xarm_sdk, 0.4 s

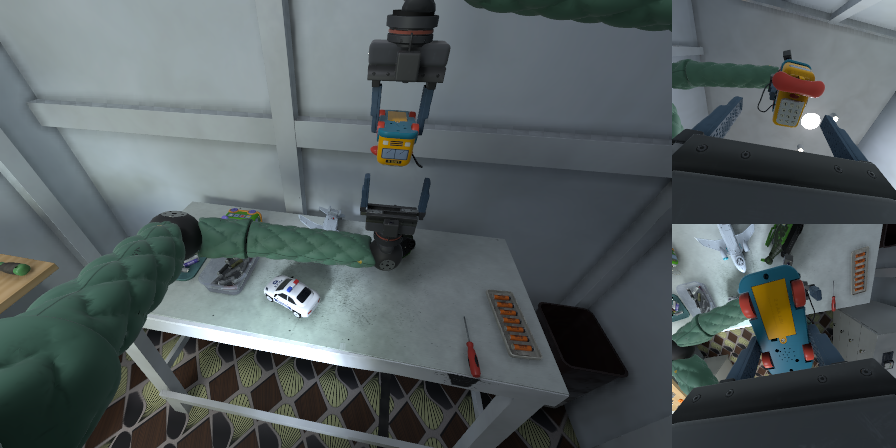R 629 -14 521, 0 0 -100, 0 -100 0, 64. L 650 -30 397, 0 0 100, 0 100 0, 109. Base. Head 9 39. Camera 149 13 689, 76 13 -64, 16 -99 0
right.set_servo_cartesian([629.4, -13.5, 521.4, -179.9, -0.2, 0.3])
right.set_gripper_position(498)
left.set_servo_cartesian([650.2, -29.6, 397.0, 0.0, -0.2, 0.3])
left.set_gripper_position(846)
base.move(0.0, 0.0, 0.0)
head.move(9.4, 39.0)

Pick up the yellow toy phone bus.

right.set_servo_cartesian([629.5, -12.3, 521.1, -180.0, -0.2, 0.3])
right.set_gripper_position(422)
left.set_servo_cartesian([650.9, -28.1, 397.6, 0.0, -0.1, 0.3])
left.set_gripper_position(850)
base.move(0.2, 0.0, 0.0)
